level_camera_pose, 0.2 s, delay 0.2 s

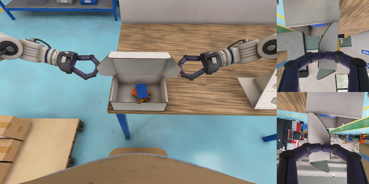R 159 372 338, -93 37 -3, 6 7 -100, 0, tips 0 -9 130, 0 4 129. L -157 373 342, 93 37 -5, 8 -6 100, 0, tips 0 9 130, 0 -4 129. Base. Head 0 57. Camera 536, 0 84 54, 100 0 0
R540593335407537497506507400000t500500500i500500500 L461593335593537495508494600000t500500500i500500500 B500500500 E500500

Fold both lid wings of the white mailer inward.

R530595327402522503499509400000t500502499i500499500 L470595328598522501501491600000t500499500i500502500
